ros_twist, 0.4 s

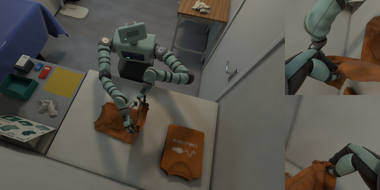R 760 142 303, 43 56 -71, 86 -1 52, 0, tips 13 30 105, 18 43 106, 3 42 106. L 568 165 302, 42 26 -87, -79 58 -21, 2, tips 13 -27 105, 18 -42 105, 1 -42 106. Base. Camera 969 228 1315, -41 -7 -91, -18 98 1

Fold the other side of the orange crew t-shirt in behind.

right_twist: {linear: {x: -0.004, y: -0.032, z: -0.033}, angular: {x: 0.05, y: 0.03, z: -0.02}}
right_gripper: {position: 0.000}
right_thumb: {thumb_x: 0.000, thumb_y: 0.000, thumb_z: 0.000}
right_index: {index_x: 0.000, index_y: 0.000, index_z: 0.000}
right_middle: {middle_x: 0.000, middle_y: 0.000, middle_z: 0.000}
left_twist: {linear: {x: -0.004, y: -0.031, z: -0.033}, angular: {x: 0.08, y: 0.00, z: 0.00}}
left_gripper: {position: 0.000}
left_thumb: {thumb_x: 0.000, thumb_y: 0.000, thumb_z: 0.000}
left_index: {index_x: 0.000, index_y: 0.000, index_z: 0.000}
left_middle: {middle_x: 0.000, middle_y: 0.000, middle_z: 0.000}
cmd_vel: {linear: {x: 0.000, y: 0.000}, angular: {z: 0.000}}
